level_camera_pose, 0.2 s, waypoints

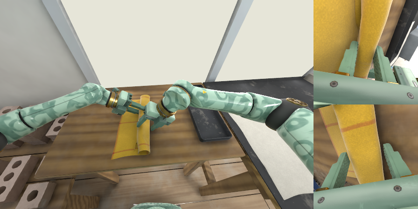R -44 402 240, -56 82 -3, 82 57 7, 57. L -74 405 326, 82 57 6, 57 -82 2, 26. Base. Camera 438, 0 74 67, 100 0 0
R489601310444582497582557507057 L482601331582557506557418502026 B500500500

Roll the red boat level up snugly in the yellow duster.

R489601310443582497582557507038 L482601331581558506558419503022
